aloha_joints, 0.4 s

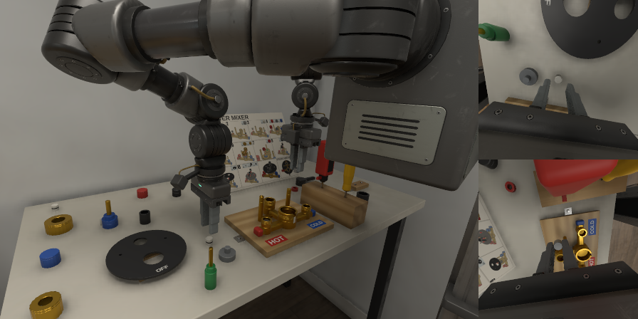R joints 102 6 -109 132 -69 -3 128, 344 -77 152, 0 0 -100, -100 8 0, 16. L joints 90 32 -119 128 -66 -18 84, 374 226 55, 0 0 -100, 99 -14 0, 31. Torso joints 789. Base. Camera -68 557 386, 69 -66 -29, -68 -73 4
[1.564, 0.555, -2.086, 2.232, -1.153, -0.313, 1.467, 0.28, 1.786, 0.101, -1.908, 2.301, -1.197, -0.044, 2.231, 0.15, 0.789, 0.000, 0.000, 0.000]

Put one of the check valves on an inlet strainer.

[1.564, 0.552, -2.085, 2.230, -1.153, -0.311, 1.468, 0.28, 1.652, -0.088, -1.962, 2.354, -1.221, -0.216, 2.274, 0.12, 0.789, 0.000, 0.000, 0.000]
